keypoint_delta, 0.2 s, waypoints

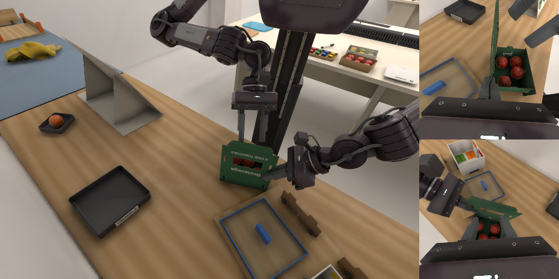R 122 395 424, -2 80 -60, -99 -8 -7, 47. L 173 488 366, -68 71 19, 27 0 96, 1. Base. Camera 1373, 1 69 72, 100 -2 0

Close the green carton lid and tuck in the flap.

R511481498480492482481498508 L500499499502502506500502497 B500500500
